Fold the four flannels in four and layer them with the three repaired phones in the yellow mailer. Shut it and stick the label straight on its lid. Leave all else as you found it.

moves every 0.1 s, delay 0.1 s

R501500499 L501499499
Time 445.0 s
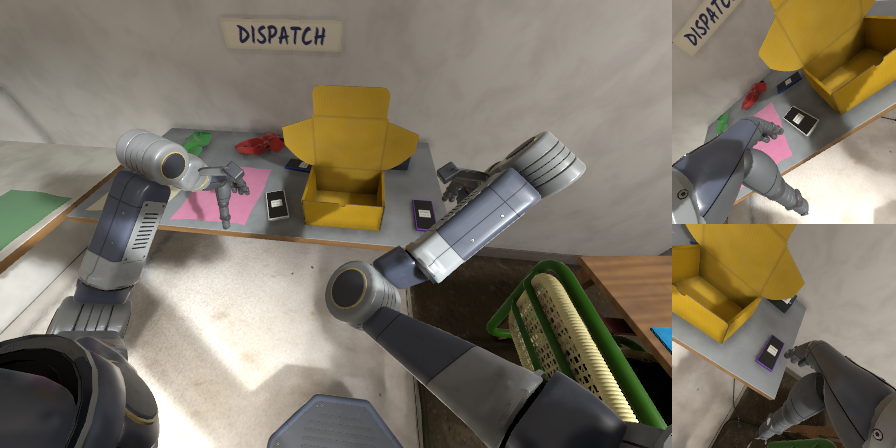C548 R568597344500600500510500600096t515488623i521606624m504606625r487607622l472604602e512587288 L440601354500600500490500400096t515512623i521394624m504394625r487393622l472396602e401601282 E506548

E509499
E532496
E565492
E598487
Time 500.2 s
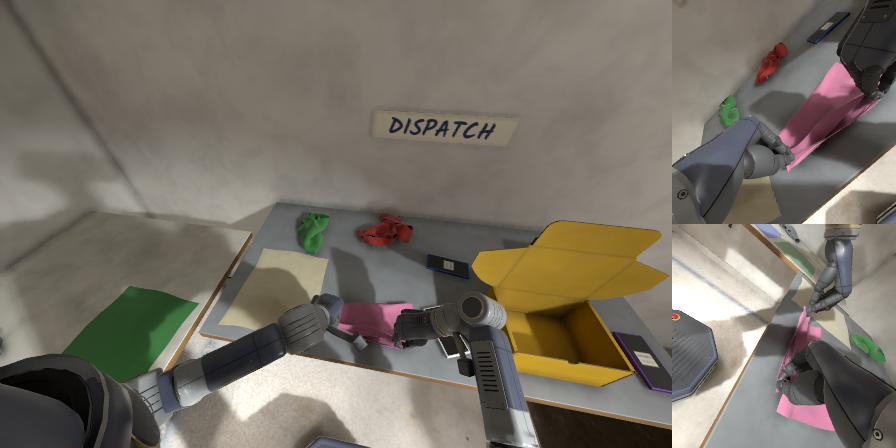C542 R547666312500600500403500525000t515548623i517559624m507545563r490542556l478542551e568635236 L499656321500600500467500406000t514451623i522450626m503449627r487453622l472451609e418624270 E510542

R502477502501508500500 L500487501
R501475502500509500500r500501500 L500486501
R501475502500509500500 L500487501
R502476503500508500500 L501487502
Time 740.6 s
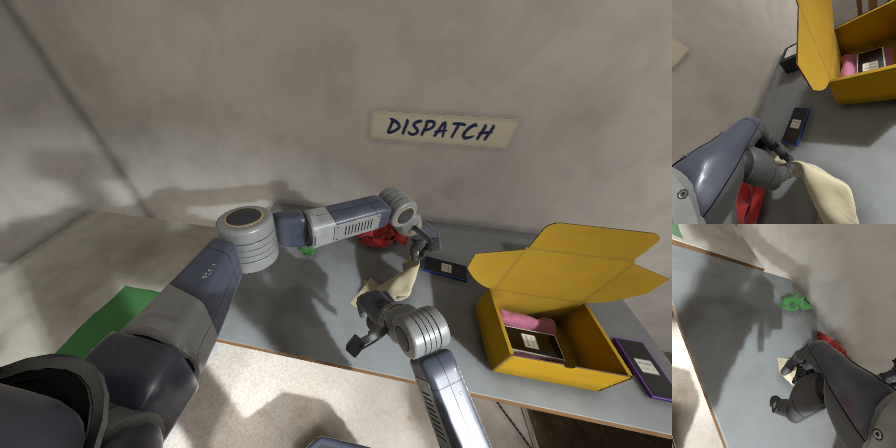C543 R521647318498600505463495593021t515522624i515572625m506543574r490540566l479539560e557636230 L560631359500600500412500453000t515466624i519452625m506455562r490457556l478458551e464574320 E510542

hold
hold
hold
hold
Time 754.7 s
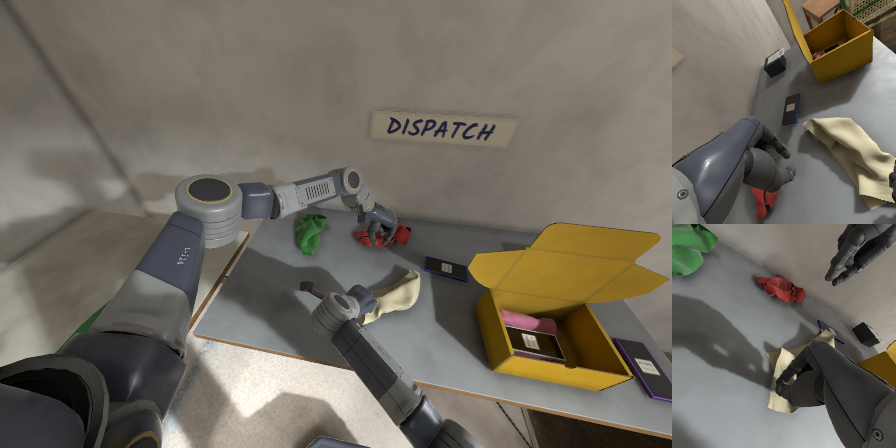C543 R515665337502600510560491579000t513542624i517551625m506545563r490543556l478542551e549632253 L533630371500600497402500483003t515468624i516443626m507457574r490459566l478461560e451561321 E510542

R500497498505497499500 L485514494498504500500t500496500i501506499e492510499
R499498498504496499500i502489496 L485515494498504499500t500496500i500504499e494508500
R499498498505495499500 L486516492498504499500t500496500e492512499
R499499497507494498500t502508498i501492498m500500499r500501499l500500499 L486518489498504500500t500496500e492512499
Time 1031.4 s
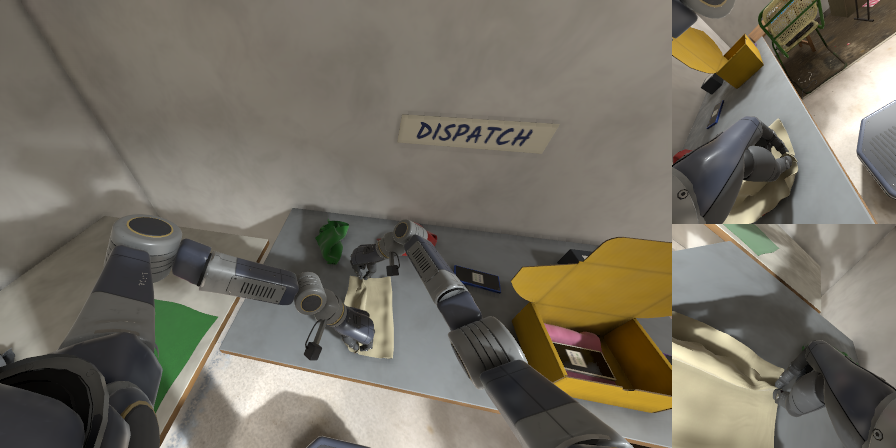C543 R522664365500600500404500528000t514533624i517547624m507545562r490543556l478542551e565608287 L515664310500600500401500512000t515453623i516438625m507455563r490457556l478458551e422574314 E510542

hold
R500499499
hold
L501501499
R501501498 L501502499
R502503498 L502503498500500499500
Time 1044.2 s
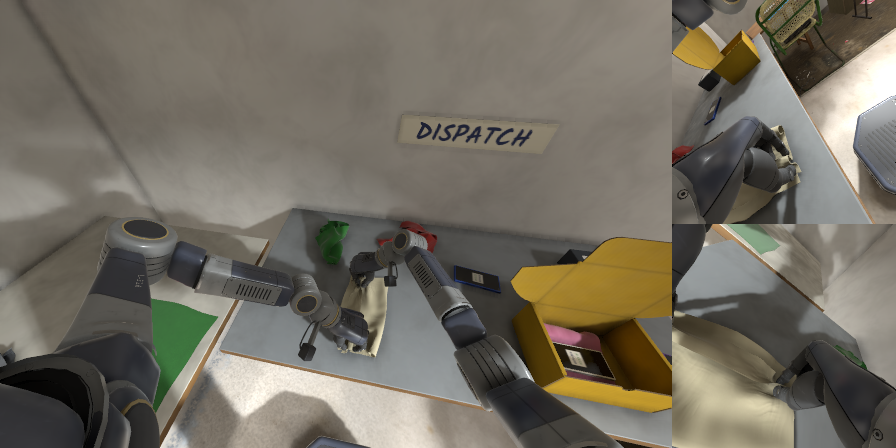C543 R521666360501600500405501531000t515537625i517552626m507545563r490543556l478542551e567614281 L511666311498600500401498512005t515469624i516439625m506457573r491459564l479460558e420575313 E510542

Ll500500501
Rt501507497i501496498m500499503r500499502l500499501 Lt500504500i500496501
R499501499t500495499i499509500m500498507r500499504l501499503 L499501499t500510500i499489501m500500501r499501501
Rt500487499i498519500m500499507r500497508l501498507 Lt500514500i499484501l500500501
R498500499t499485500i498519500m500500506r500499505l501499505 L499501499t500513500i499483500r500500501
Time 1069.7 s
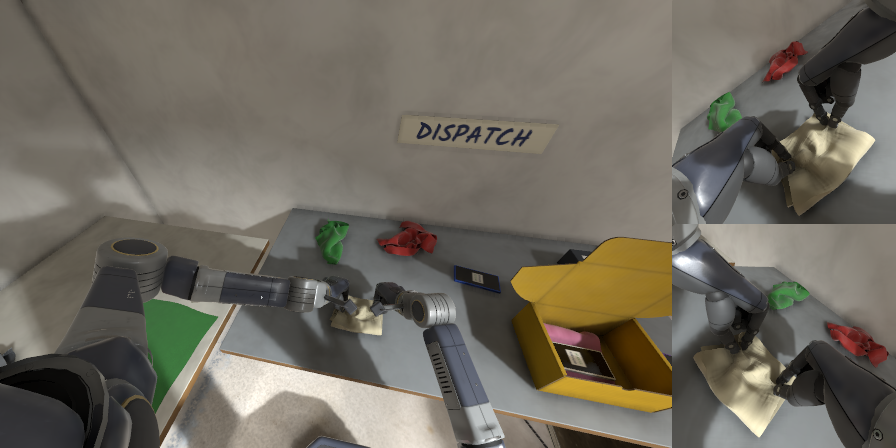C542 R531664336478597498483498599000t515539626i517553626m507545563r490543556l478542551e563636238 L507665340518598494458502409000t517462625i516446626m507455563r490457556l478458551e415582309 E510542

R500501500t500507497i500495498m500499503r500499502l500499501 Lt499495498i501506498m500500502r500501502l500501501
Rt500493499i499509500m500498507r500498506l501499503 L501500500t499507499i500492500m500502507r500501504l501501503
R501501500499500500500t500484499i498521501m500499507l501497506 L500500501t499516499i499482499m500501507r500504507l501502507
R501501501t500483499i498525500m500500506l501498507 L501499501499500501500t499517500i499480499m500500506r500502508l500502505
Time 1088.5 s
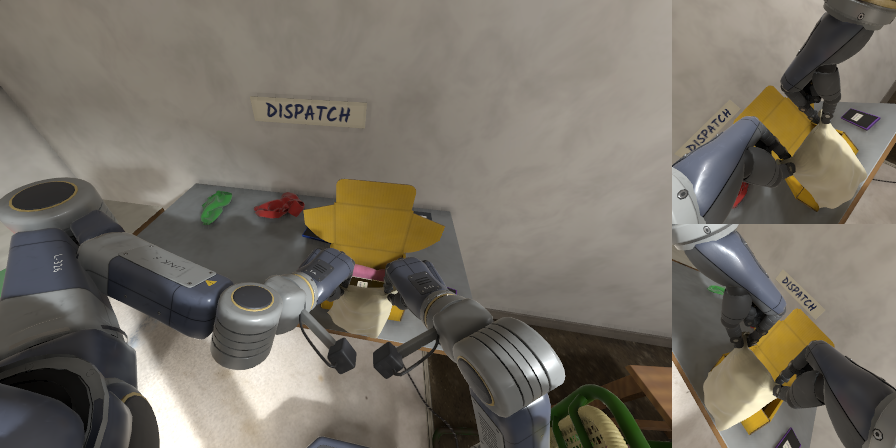C542 R528601311493593537473463589000t516538625i518552626m507545563r490543556l478542551e566633250 L505601315518593533447538424000t516464625i517448626m506455563r490457556l478458551e410554308 E510542

hold
hold
hold
hold
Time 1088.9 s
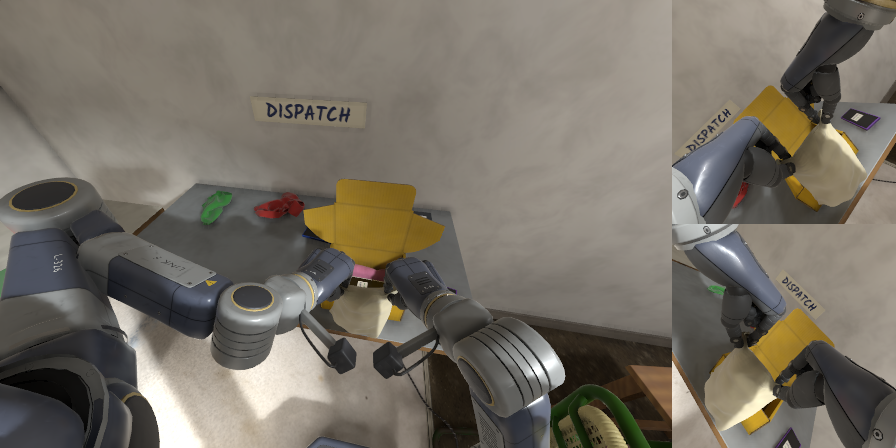C542 R528601311493593537473463589000t516538625i518552626m507545563r490543556l478542551e566633250 L505601315518593533447538424000t516464625i517448626m506455563r490457556l478458551e410554308 E510542

hold
hold
hold
hold
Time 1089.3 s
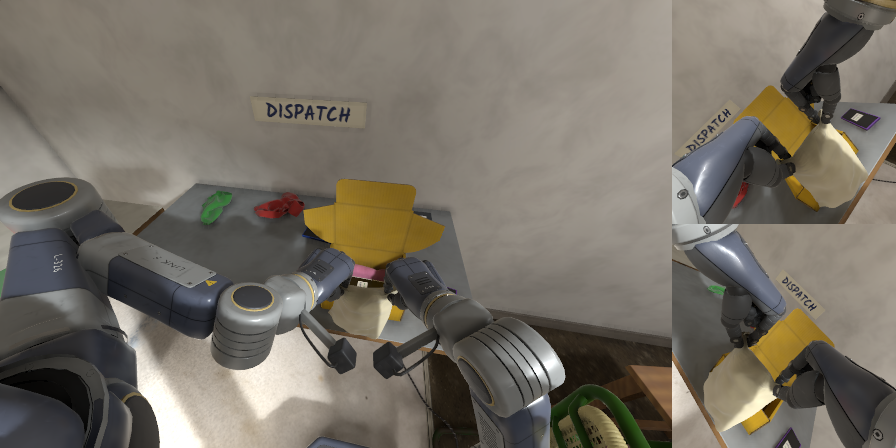C542 R528601311493593537473463589000t516538625i518552626m507545563r490543556l478542551e566633250 L505601315518593533447538424000t516464625i517448626m506455563r490457556l478458551e410554308 E510542

hold
hold
hold
hold
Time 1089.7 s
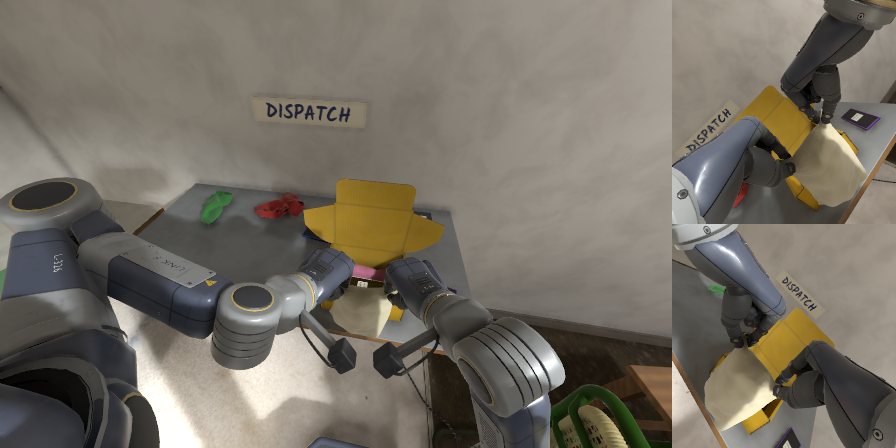C542 R528601311493593537473463589000t516538625i518552626m507545563r490543556l478542551e566633250 L505601315518593533447538424000t516464625i517448626m506455563r490457556l478458551e410554308 E510542

hold
hold
R500496499501500500500 L500496499501500500500
R500492500502500499500 L500492501502500500500
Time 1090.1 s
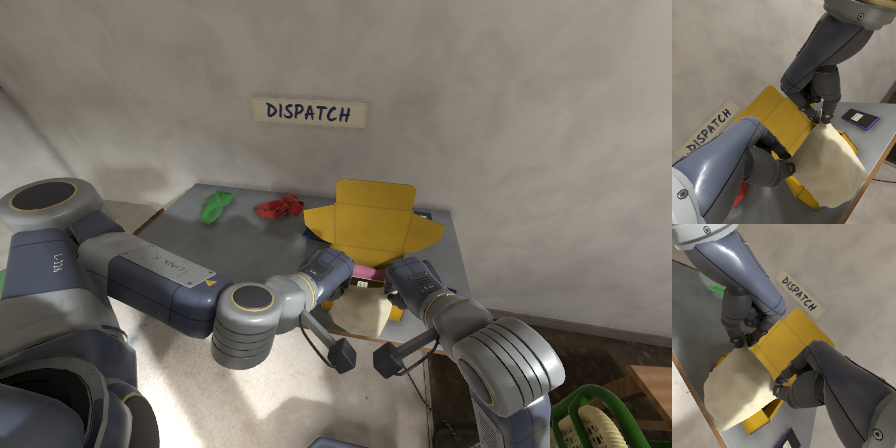C542 R528601312494593537473463589000t516538625i518552626m507545563r490543556l478542551e566632251 L505600315518592534447538424000t516464625i517448626m506455563r490457556l478458551e410554308 E510542

R499488502503499499500 L499488503503501500500
R499485504503499499500 L499486504504501500500
R499484506504499499500 L499484505504501500500
R500483508505499498500 L499484508505501501500
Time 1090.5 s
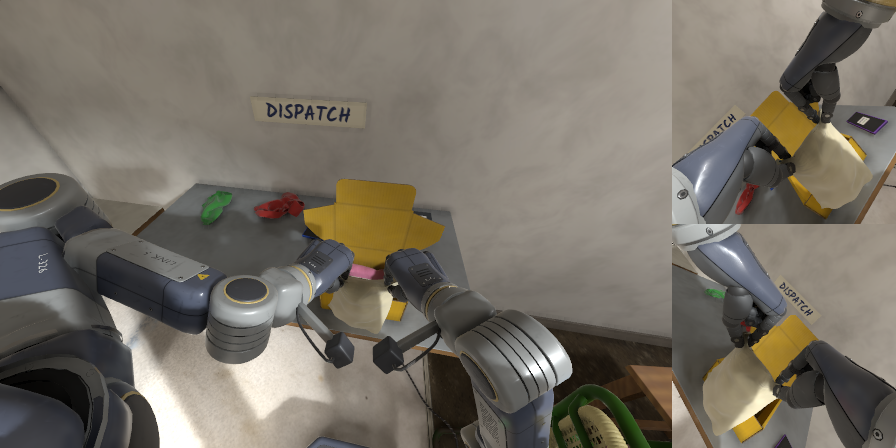C542 R527595314494591542471459586000t516538625i518552626m507545563r490543556l478542551e568629259 L504595317518591538446542427000t516464625i517448626m506455563r490457556l478458551e407551306 E510542

R501485510505499498500 L500485511506500500500e496489494
R503488512505500498500 L502488512506500500500
R504490515506500499500 L503490515506501500500
R504491519506500499500 L504491519506500499500
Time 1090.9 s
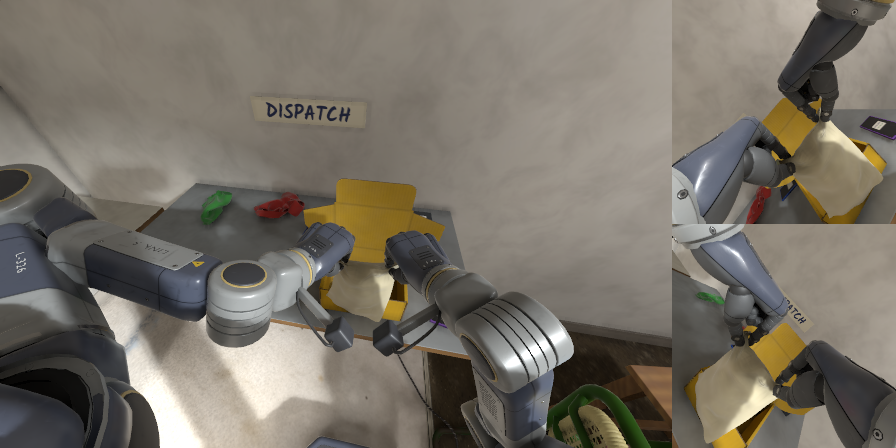C542 R528589320497587549470453583000t516538625i518552626m507545563r490543556l478542551e569626264 L505589323518587546445548431000t516464625i517448626m506455563r490457556l478458551e406547304 E510542

R504493521506500499500 L504493521506500499500
R505494522506500499500 L504495522506500499500
R505496522506500499500 L504496523505500499500e498505500
R505498522506500499500 L505498522505500499500e499503501
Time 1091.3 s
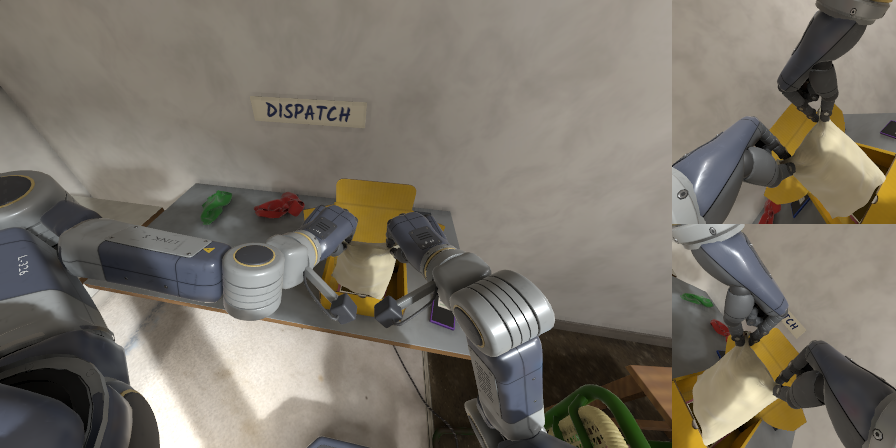C543 R530586329498584555469447579000t516538625i518552626m507545563r490543556l478542551e570626264 L506587333519583552446553435000t516464625i517448626m506455563r490457556l478458551e405549304 E510542

R505500522506500499500 L505500521505500499500e500506502
R505501522505500499500 L505501521505500499500e502509503
R505502522505500499500 L504501522505501500500e502510502
R505503522505500499500 L504503523505501500500e501509502
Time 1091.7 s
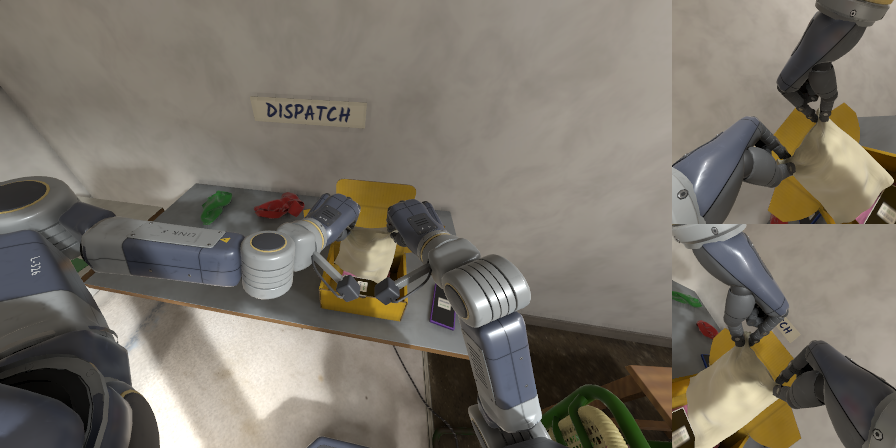C543 R531587340499579561468442575000t516538625i518552626m507545563r490543556l478542551e571627263 L508587343520579558446558439000t516464625i517448626m506455563r490457556l478458551e406552305 E510542

R504504522504499499500 L504503522505500499500e502510503
R504504522504499499500 L504503521505500499500e502511503
R505504521505500499500e502500496 L504504521504500500500
R504505519505500499500e501500494 L504505520504500500500
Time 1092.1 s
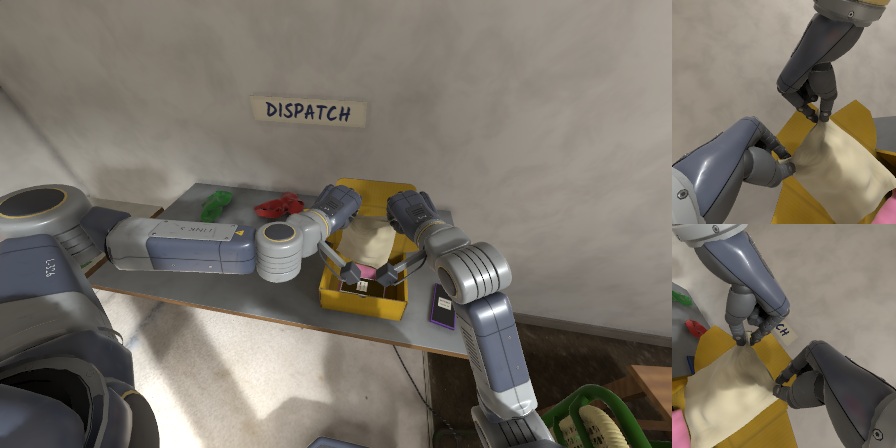C543 R533588350500575566466438571000t516538625i518552626m507545563r490543556l478542551e572627262 L510588354521575563446563444000t516464625i517448626m506455563r490457556l478458551e407555306 E510542

R504508518505500498500 L504508518505500500500
R504511518504500498500 L504510518505500500500
R503513518504500498500 L503513518504500500500
R503516517504500498500 L503516517504500500500
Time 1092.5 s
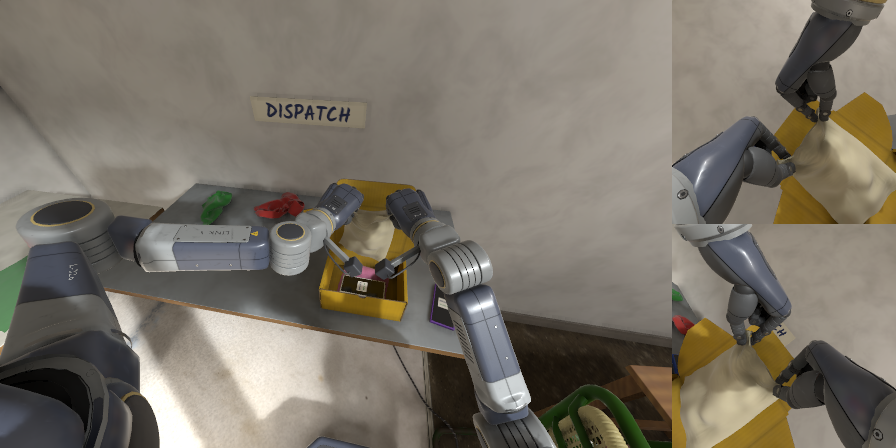C543 R535592359502571570465435567000t516538625i518552626m507545563r490543556l478542551e572628260 L512592363520570568446566448000t516464625i517448626m506455563r490457556l478458551e409562308 E510542

R503518514503500499500 L503518514504500500500
R503518510503500499500 L503518510503500500500e506517502
R502518507 L502517507
R501517506 L501516505
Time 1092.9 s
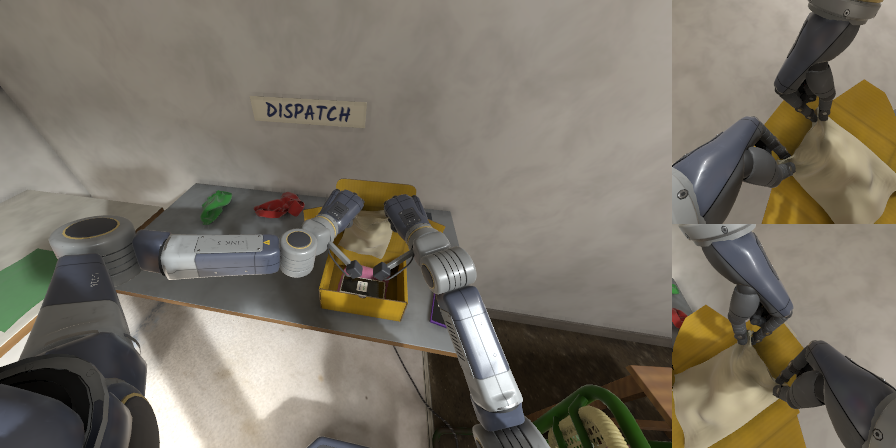C543 R536601366503568573463432564000t516538625i518552626m507545563r490543556l478542551e571630255 L513601369520567571446568451000t516464625i517448626m506455563r490457556l478458551e411571308 E510542

R501515504 L501515504
R501514503 L501514503
R501511501 L500511501
R500508500 L500508500
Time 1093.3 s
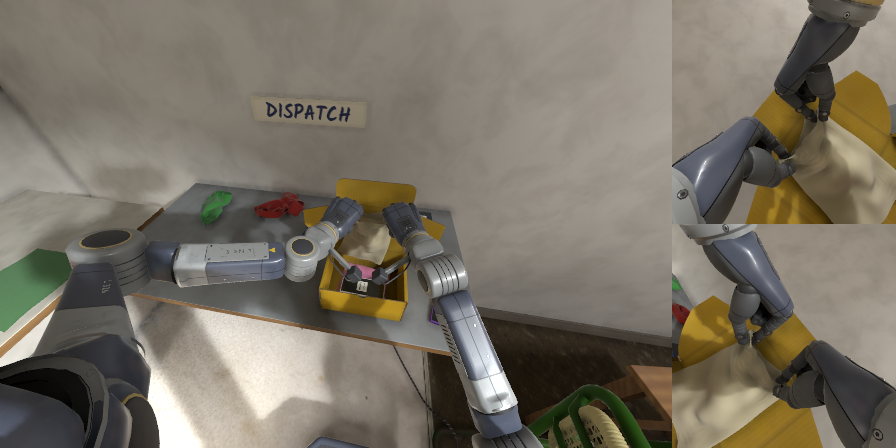C543 R536607368503568573463432564000t516538625i518552626m507545563r490543556l478542551e571631253 L513607371520567571446568451000t516464625i517448626m506455563r490457556l478458551e412576308 E510542

hold
L500500499
hold
hold
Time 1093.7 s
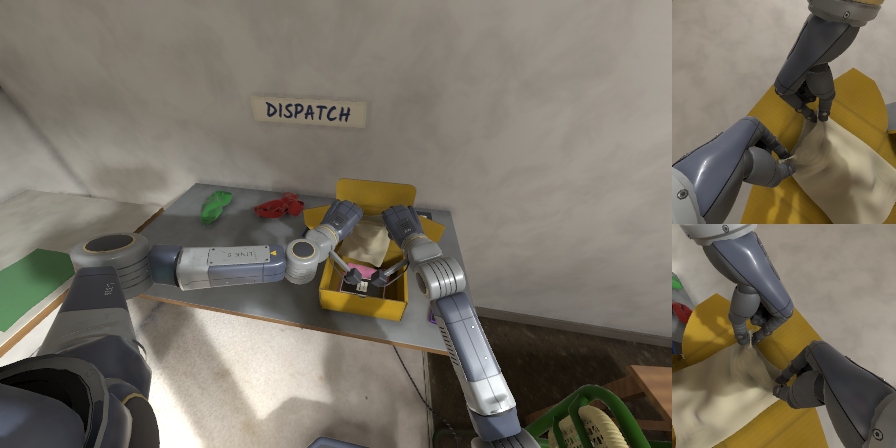C543 R536609368503568573463432564000t516538625i518552626m507545563r490543556l478542551e570631252 L513609371520567571446568451000t516464625i517448626m506455563r490457556l478458551e412578307 E510542

hold
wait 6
R501502498 L501502499
R502505498 L502504499
R503507499 L502507498
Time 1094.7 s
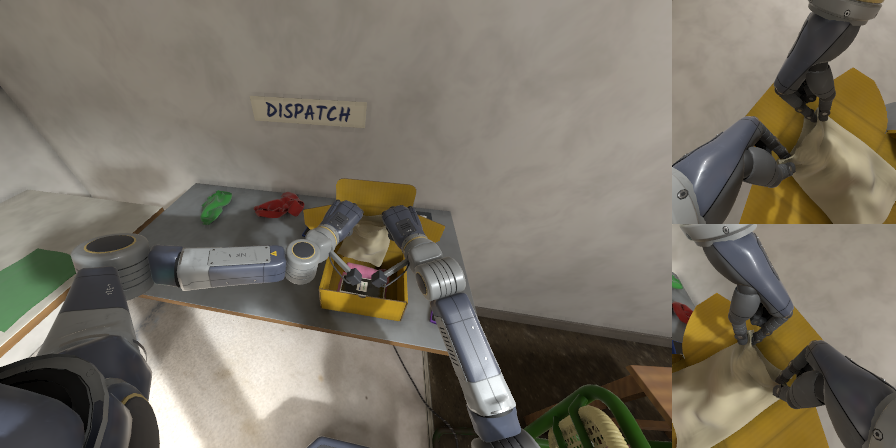C543 R536609368503568574463432564000t516538625i518552626m507545563r490543556l478542551e570631252 L513609371520567571446568451000t516464625i517448626m506455563r490457556l478458551e412579307 E510542

R503508498499500500500 L502508498e504503501
R503510498 L503510498499500501500e504502502
R503511497499500500500 L503511498e504505501
R502511496497500501500 L502511496497500501500
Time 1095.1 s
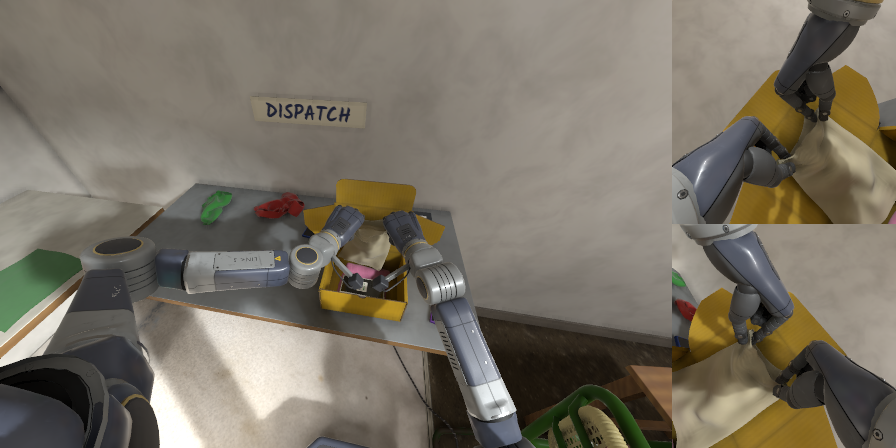C543 R538614368503569573463433565000t516538625i518552626m507545563r490543556l478542551e570632249 L515615371520568570445567450000t516464625i517448626m506455563r490457556l478458551e414582308 E510542

R501510494496500501500 L500509493495500501500
R500509490495500501500 L499509490495500501500
R499508487494500501500 L498509488495500501500
R499508486494500501500 L498508486494500501500
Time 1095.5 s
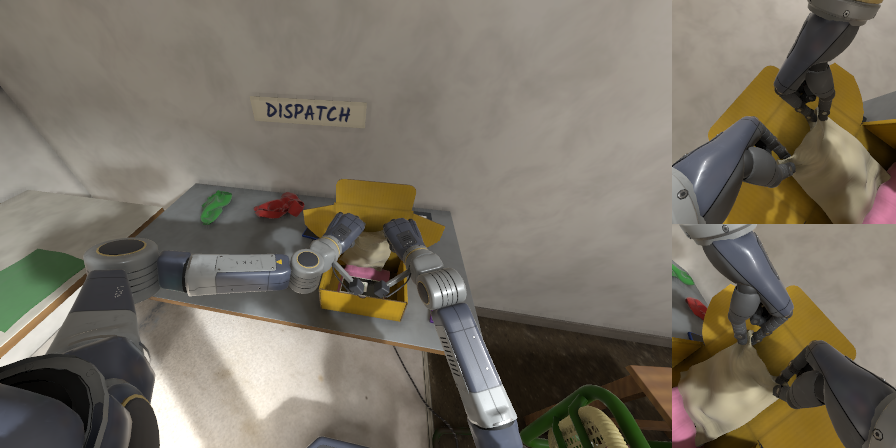C543 R538619364502573568464437569000t516538625i518552626m507545563r490543556l478542551e569633247 L515619368519573566445563446000t516464625i517448626m506455563r490457556l478458551e414581308 E510542

R498509486494500501500 L498508486494500501500
R498508487493500501500 L498508487494500501500
R499508488493500501500 L498509488493500501500e500491503
R499508489493500501500 L498508488492500502500e501489504
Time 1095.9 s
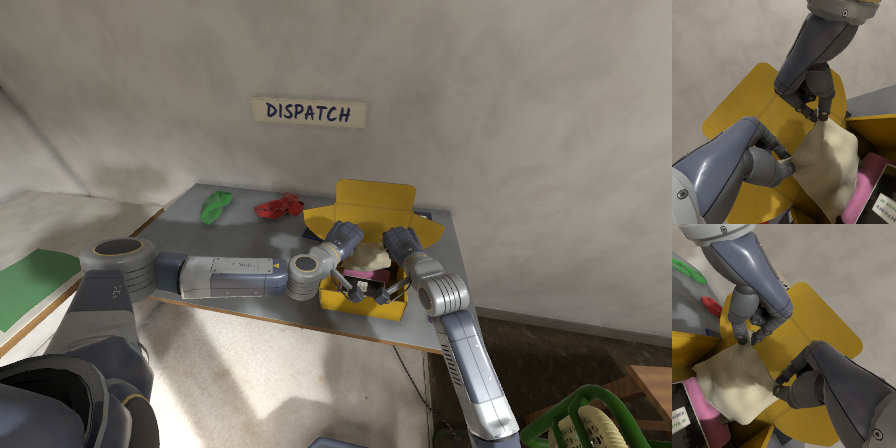C543 R537623358501580559465444576000t516538625i518552626m507545563r490543556l478542551e568634244 L514623362518580558444556439000t516464625i517448626m506455563r490457556l478458551e413579308 E510542

R499508489492500501500 L498508488492500502500e502491503
R498508488492500501500 L498508488493500501500
R498509488493500502500 L498508488493500501500
R498509488492500502500 L498508489492500502500
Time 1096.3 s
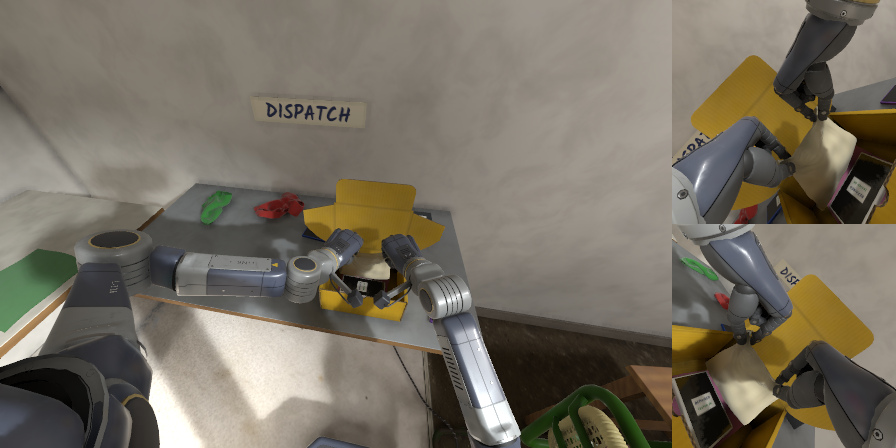C543 R536627354499586551466452581000t516538625i518552626m507545563r490543556l478542551e567634243 L513627357517585549443549434000t516464625i517448626m506455563r490457556l478458551e413577308 E510542

R499508488491500501500 L498508489491500502500
R499508489491500501500 L498508488491500502500
R499508489491500502500 L498509488491500502500
R498508489491500502500 L498509489491500502500
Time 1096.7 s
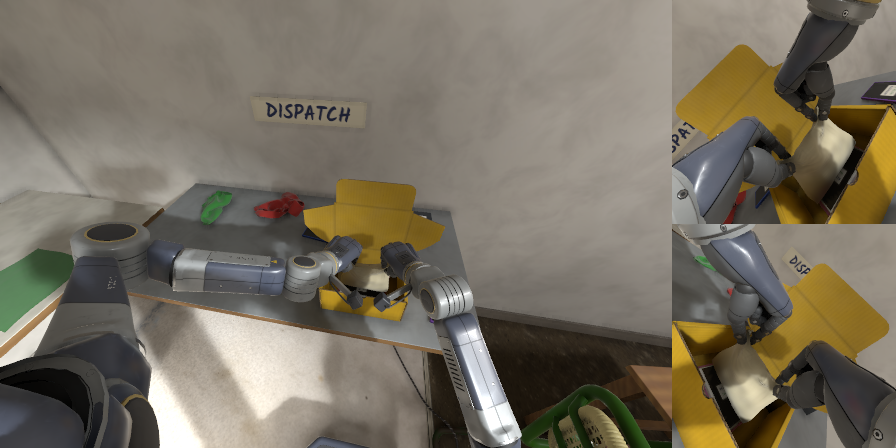C543 R535631349497592539467462587000t516538625i518552626m507545563r490543556l478542551e567634243 L512631352514592537442538428000t516464625i517448626m506455563r490457556l478458551e413574309 E510542

R498508489492500501500 L498508489491500501500e504487504
R499509489491500501500 L498508489491500501500e504487504
R499508488491500502500 L498508489491500502500
R499508489491500502500 L498508490491500502500
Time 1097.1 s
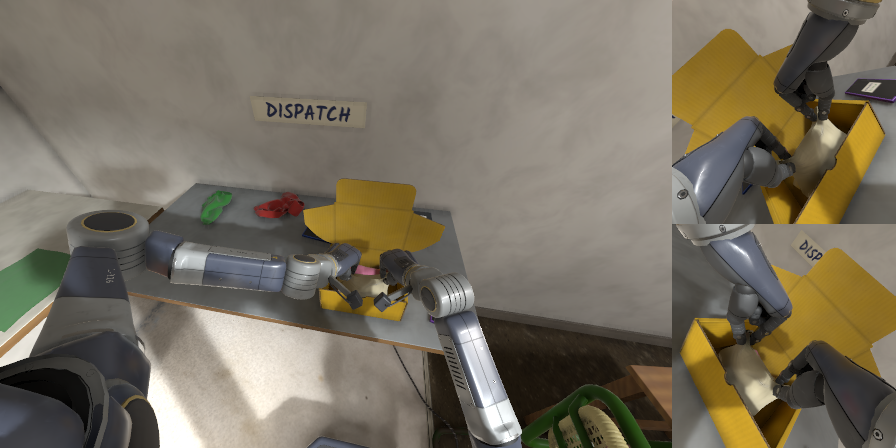C543 R534635344495596526468474591000t516538625i518552626m507545563r490543556l478542551e567634244 L511635347512596524441527424000t516464625i517448626m506455563r490457556l478458551e414569311 E510542

R499507490492500501500 L499508490492500502500
R499506491493500501500 L499506491493500502500
R499506493493500501500 L498505492494500501500
R499505495495500501500 L499504494495500501500
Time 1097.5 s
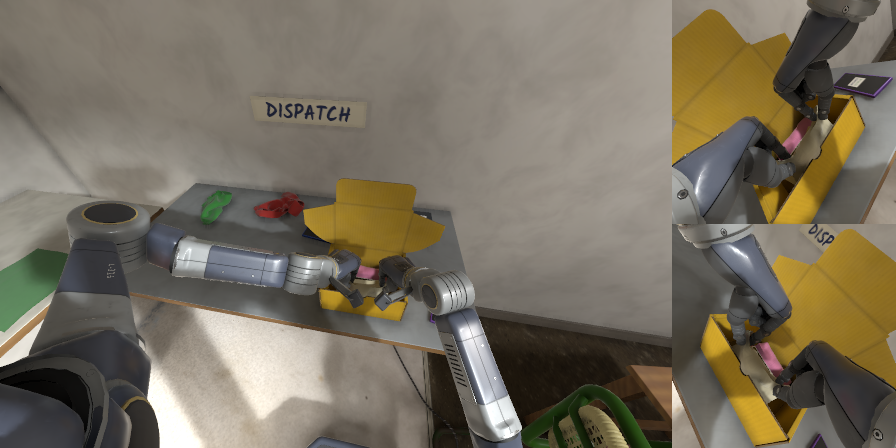C543 R534639339493599515469484594000t516538625i518552626m507545563r490543556l478542551e568634245 L511639343510599513441516421000t516464625i517449626m506455563r490457556l478458551e415566312 E510542

R499503496497500500500 L499503496497500501500
R500501497498500500500
L500500498499500500500
L500499499
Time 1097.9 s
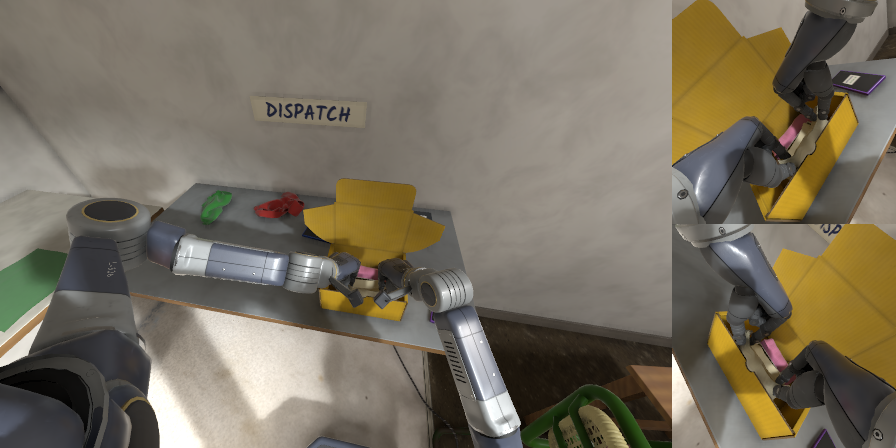C543 R533640338493599510469488594000t516538625i518552626m507545563r490543556l478542551e568633247 L510640341509599508441512420000t516464625i517448626m506455563r490457556l478458551e416565312 E510542

hold
Lt500490497i502510496
R501496500502500500500 L500497500502500500500m500500501l500500501
R501493501503500500500 L500494501503500499500i502511496r500500501
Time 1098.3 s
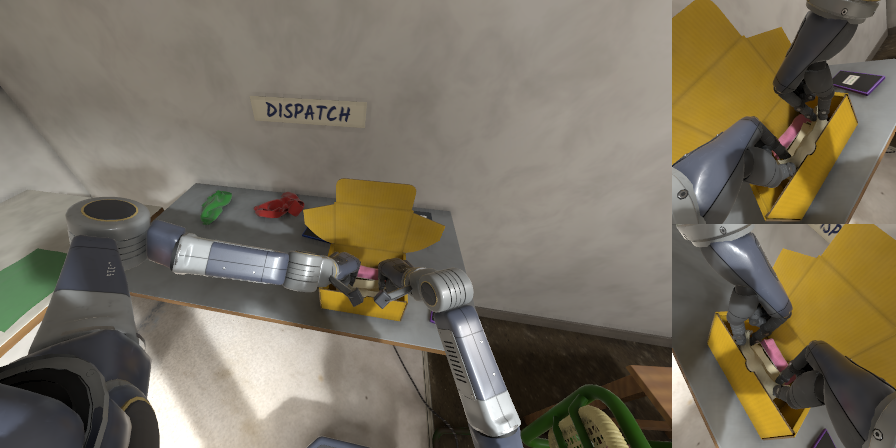C543 R533639338493599511469487594000t516538625i518552626m507545563r490543556l478542551e568633246 L510639342509599509441513421000t516464625i517448626m506455563r490457556l478458551e416564312 E510542

R501490503504500499500 L500490503504500499500t500489497
R501487505506500499500 L501488505506500499500
R500485506507500499500 L501486506507500499500i502512496e498498499
R501483507508500498500 L501485507508500499500r500500499e497497499
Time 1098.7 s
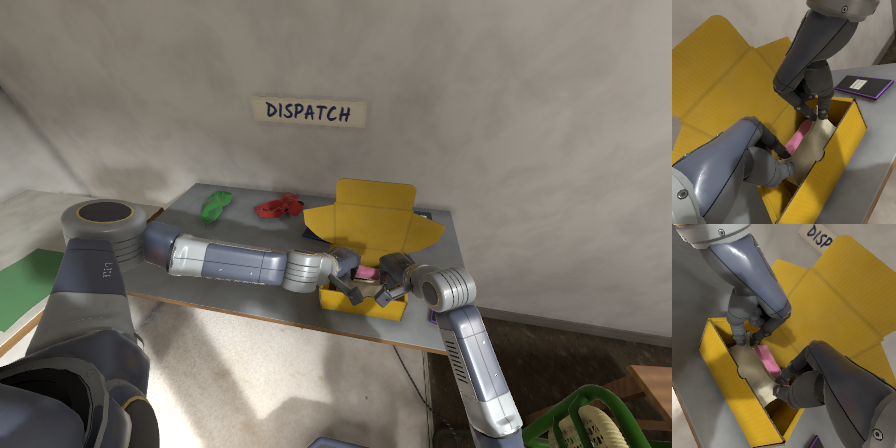C543 R534635340493598518469481593000t516538625i518552626m507545563r490543556l478542551e568633247 L511636344511598516441519422000t516464625i517448626m506455564r490457557l478458552e415565311 E510542

R501482508508499498500e506497506 L501484508508500499500m500500499
R501483509508499499500 L501485509508500498500t500488496i502512495
R502484509508500499500 L501485510508500498500r500499499l501500499
R501484509509500498500 L501486509509500499500
